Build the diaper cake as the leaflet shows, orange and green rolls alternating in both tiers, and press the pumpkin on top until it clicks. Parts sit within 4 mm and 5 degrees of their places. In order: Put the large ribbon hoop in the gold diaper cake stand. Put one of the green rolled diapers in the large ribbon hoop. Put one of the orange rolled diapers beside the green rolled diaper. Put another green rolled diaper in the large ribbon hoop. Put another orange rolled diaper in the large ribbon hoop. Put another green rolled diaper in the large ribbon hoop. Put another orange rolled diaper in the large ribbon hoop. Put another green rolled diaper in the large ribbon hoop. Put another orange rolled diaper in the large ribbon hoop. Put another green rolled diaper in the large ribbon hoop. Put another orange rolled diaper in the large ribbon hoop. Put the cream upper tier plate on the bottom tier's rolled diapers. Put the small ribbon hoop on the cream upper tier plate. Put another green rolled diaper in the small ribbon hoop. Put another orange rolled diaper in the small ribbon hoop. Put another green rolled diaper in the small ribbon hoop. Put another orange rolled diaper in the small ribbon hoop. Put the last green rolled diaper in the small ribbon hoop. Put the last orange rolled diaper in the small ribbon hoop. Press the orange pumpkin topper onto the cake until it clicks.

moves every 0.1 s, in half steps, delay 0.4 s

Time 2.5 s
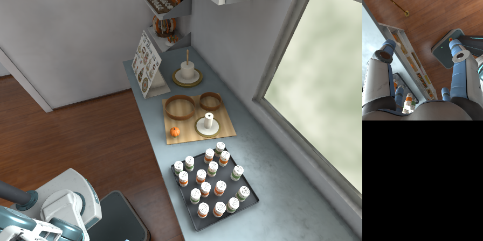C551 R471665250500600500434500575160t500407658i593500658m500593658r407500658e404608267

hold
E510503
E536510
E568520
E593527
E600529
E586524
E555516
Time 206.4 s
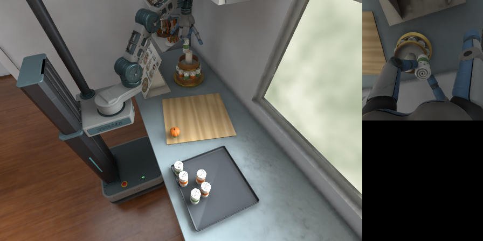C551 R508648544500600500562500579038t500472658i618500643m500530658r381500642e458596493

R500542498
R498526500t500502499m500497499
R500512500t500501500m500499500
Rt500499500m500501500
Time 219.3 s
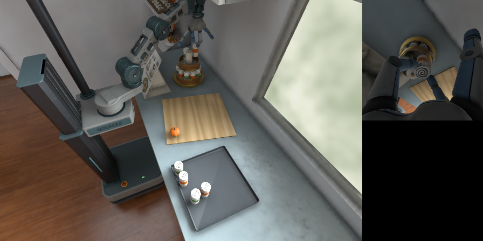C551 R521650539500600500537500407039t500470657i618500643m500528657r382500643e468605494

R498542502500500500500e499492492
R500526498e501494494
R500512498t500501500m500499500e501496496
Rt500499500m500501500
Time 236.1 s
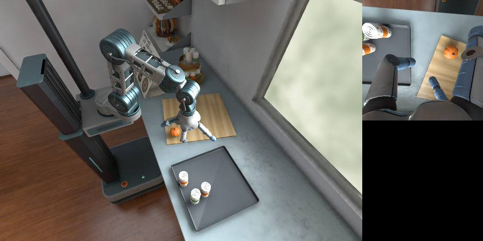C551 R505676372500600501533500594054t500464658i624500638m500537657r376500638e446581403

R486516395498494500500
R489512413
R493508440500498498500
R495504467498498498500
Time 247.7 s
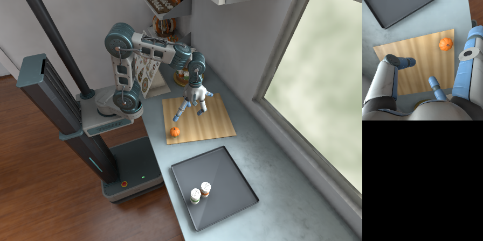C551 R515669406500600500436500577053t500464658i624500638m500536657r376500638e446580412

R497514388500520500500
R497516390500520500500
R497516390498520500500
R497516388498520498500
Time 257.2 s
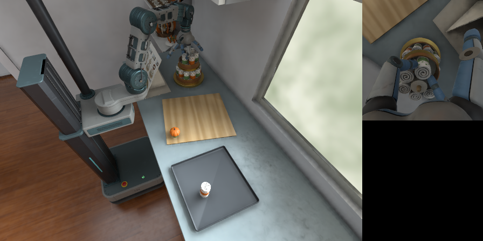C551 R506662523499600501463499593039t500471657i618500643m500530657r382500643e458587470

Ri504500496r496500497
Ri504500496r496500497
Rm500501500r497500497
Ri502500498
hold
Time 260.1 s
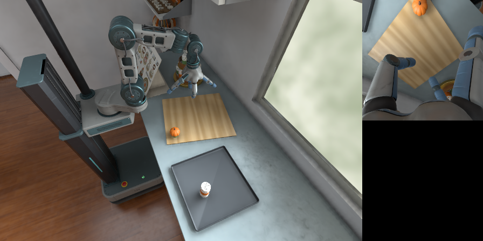C551 R513665435500600501483499599053t500464657i624500638m500536657r376500638e445580426

R507516390498508500500
R507514390498508500500
R509516390498508500500
R509516388498508500500
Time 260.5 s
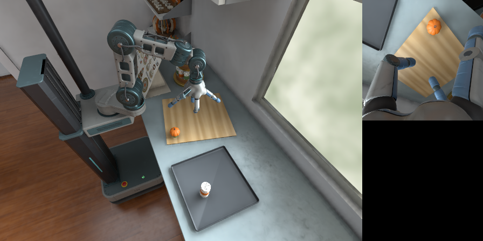C551 R515668412500600501489499599053t500464657i624500638m500536657r376500638e447580418

R509516390498508498500
R507516390500508498500
R507516390500508500500
R507516390498508500500
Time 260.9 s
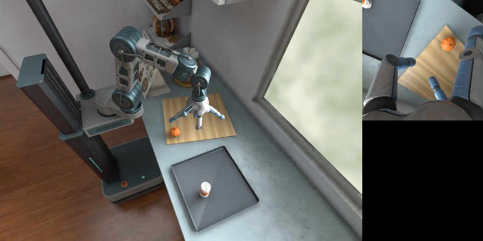C551 R517672388499600500494500600053t500464657i624500638m500536657r376500638e452582409

R507516390498508498500
R507514390498508498500
R509516390498508500500
R509516390498508500500
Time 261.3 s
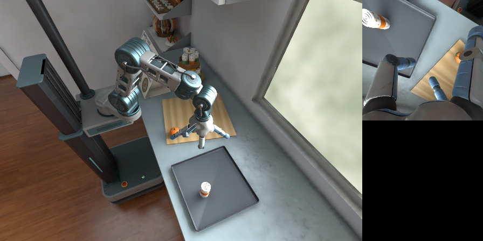C551 R520676362499600501501499600053t500464657i624500638m500536657r376500638e460587394

R509516392498508498500
R508516396498508498500
R507514416498506500500
R505508442498504500500
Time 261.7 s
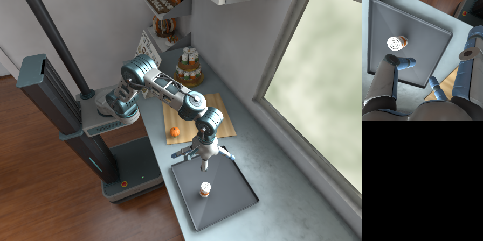C551 R521679341499600501505500600053t500464657i624500638m500536657r376500638e464593383

R503502468
hold
hold
hold
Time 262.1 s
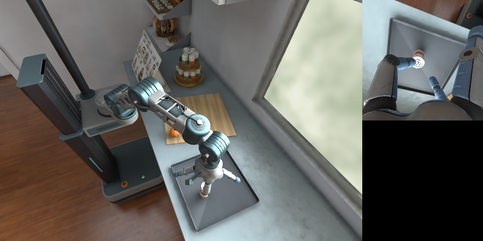C551 R523682322499600500510500599053t500464657i624500638m500536657r376500638e469606370

hold
hold
R502510500
R502520500
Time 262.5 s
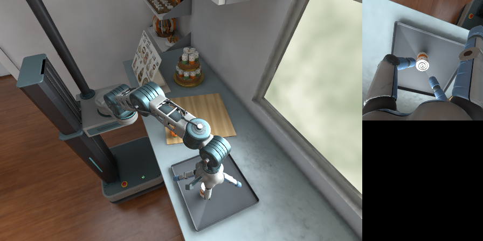C551 R523682319500600500511500599053t500464657i624500638m500536657r376500638e470609367

R502536500
R502544500t500505500m500494500
R500538502t500511500m500488500
R500526502t500503500m500497500
R500512500t500501499i499500501m500498499r502500502
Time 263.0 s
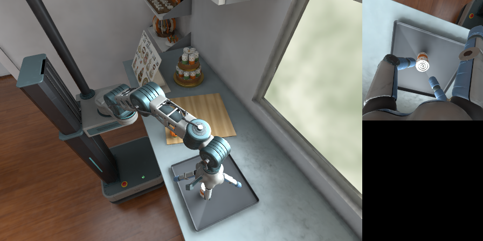C551 R523684319500600500511500599053t500464657i624500638m500536657r376500638e470610367

R500506500t500502499i498500502m500497499
Rt500503500r503500502
Ri498500502r502500502
Rr502500502
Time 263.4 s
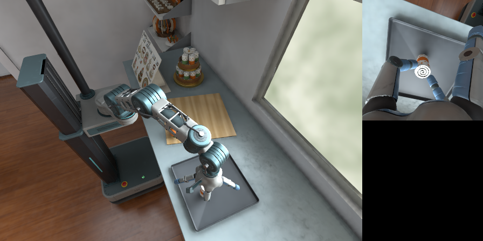C551 R524691319500600500511500599039t500471657i624500638m500529658r376500638e471611366

R500492500r503500503
R500478500r502500501
R500452500
R500424500
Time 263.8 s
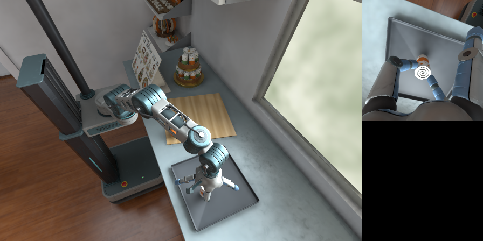C551 R524692319500600500511500599039t500471657i622500640m500529657r378500640e471612366

R500402500
R500394502
R498404514
R495426534502500500500e487472518
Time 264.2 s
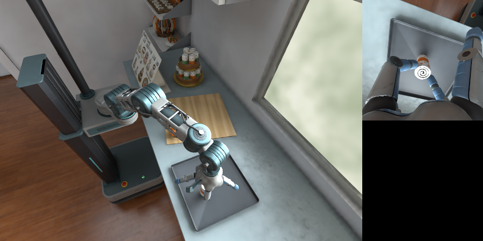C551 R524687319500600500511500599039t500471658i621500641m500529657r380500642e471610367

R490450561
R482472588
R481484606
R480488612500502500500
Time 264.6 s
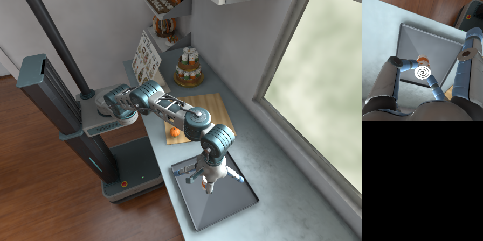C551 R523667320500600500511500599039t500471658i621500641m500529657r380500642e470608368

R479490610
R479490610
R479490610
R481490610
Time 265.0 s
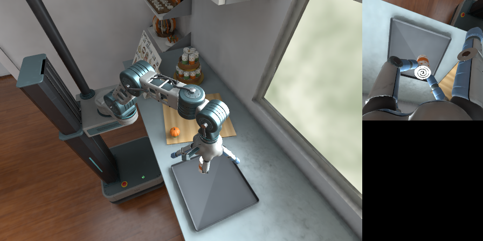C551 R520659337500600500511500599039t500471658i621500641m500529657r380500642e462594380

R481490610
R480490612
R481490610
R481490610e465492555
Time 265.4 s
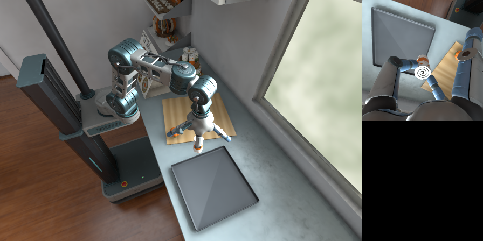C551 R516657360501600499512501599039t500471658i621500641m500529657r380500642e452584395

R481490610
R481490610502502502500
R481488610
R481488610
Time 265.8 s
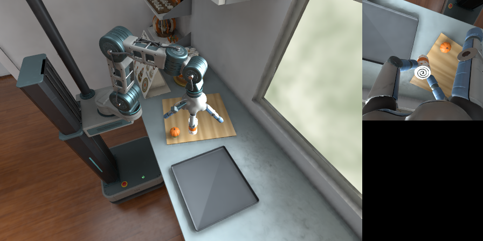C551 R511655383501600499512501599039t500471658i621500641m500529657r380500642e443580408

R481490610
R481490610
R481490610
R483490611502500500500
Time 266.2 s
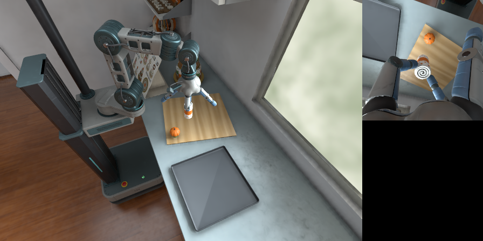C551 R507653406500600499513501599039t500471658i621500641m500529657r380500642e435579418

R485490609
R485490609
R485490611
R485490611
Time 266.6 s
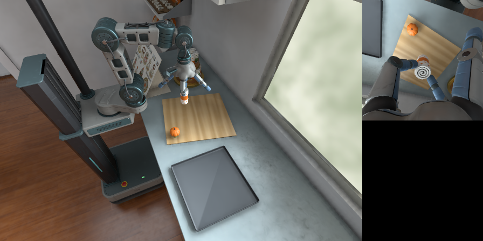C551 R502651430500600499513501599039t500471658i621500641m500529657r380500642e430580424

R485490611
R485490609502500500500
R485490611
R485490611
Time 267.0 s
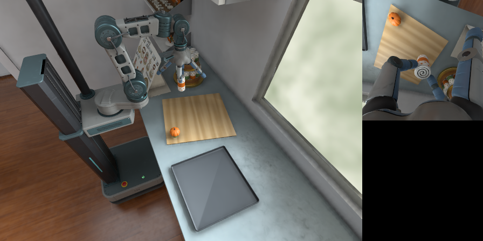C551 R499649453500600499513501599039t500471658i621500641m500529657r380500642e430580430

R487492609
R491492610
R493494610502502500500
R495498611
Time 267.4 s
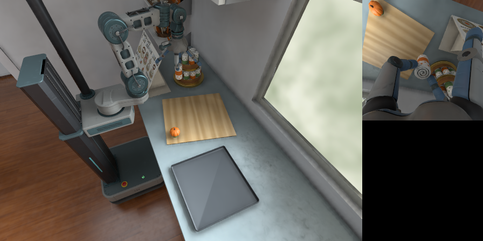C551 R495647477500600500514500599039t500471658i621500641m500529657r380500642e433580439

R499500609
R505504608
R511506599
R519506588
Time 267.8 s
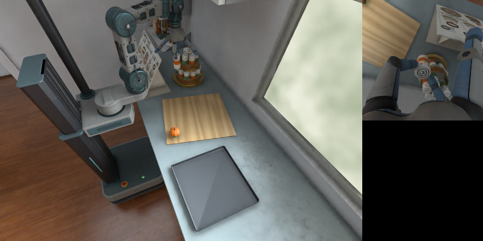C551 R492645503500600500515500599039t500471658i621500641m500529657r380500642e441580456

R524504567
R523504546
R516502525
R509500509
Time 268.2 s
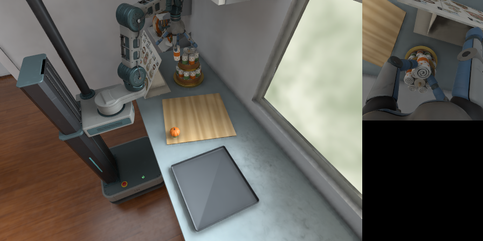C551 R493646525500600500515501599039t500471658i621500641m500529657r380500642e448583472

hold
hold
hold
R500500500
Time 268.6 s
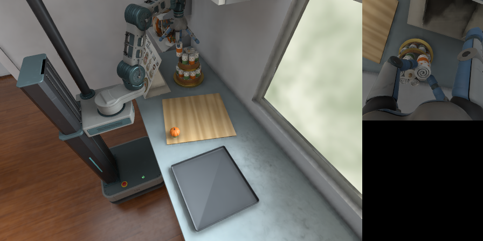C551 R497646534500600500515500599039t500471658i621500641m500529657r380500642e451586478

hold
hold
R509510497498500498500
R517524495499500496500
R515536496497500491500
